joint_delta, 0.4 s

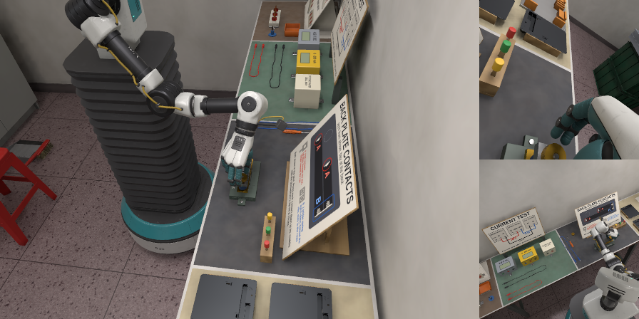R joints 34 12 65 -27 -106 97, 487 -437 88, 0 0 -100, -35 -94 0, 40, tips 14 19 124, 23 74 125, 6 75 125, -10 40 65, -22 40 59. Torso joints 394. Base. Camera 624 -1134 877, -14 69 -71, 99 15 -5

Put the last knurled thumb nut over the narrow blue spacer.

R499501531494481476504t501498500i500502500m500502500r500500500l500500500 B500500500
